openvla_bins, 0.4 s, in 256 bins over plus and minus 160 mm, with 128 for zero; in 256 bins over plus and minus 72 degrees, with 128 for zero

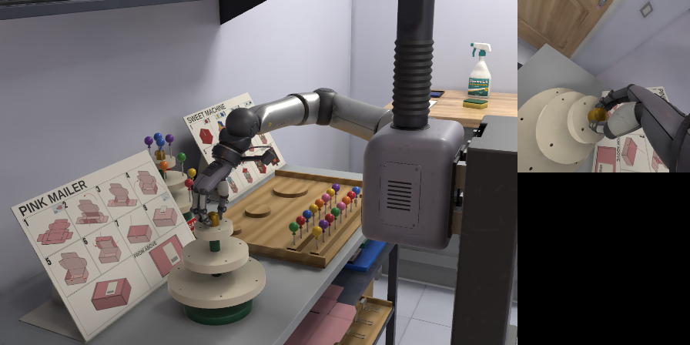R -95 92 1192, 4 95 32, -77 23 -59, 19, tips 12 23 104, 20 54 105, 5 54 104, -8 34 54. Base. Camera 676, -3 -95 -32

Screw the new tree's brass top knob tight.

129 128 128 130 192 150 6 130 139 122 127 121 125 127 121 125 128 128 126 128 128 128
